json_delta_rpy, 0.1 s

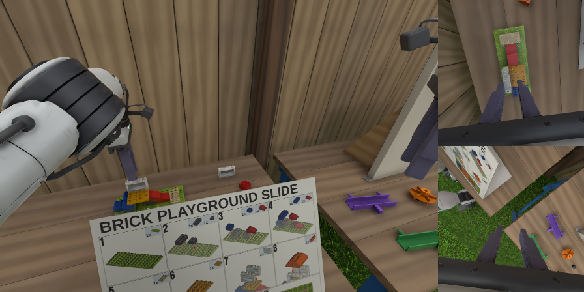R 480 -305 323, 0 0 -100, 91 -41 0, 38. L 606 325 134, 0 0 -100, -93 -38 0, 28. Base. Camera 158 9 552, 83 9 -56, 11 -99 0

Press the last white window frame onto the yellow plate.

{"left": {"position": {"x": -0.3, "y": 0.5, "z": 1.0}}}
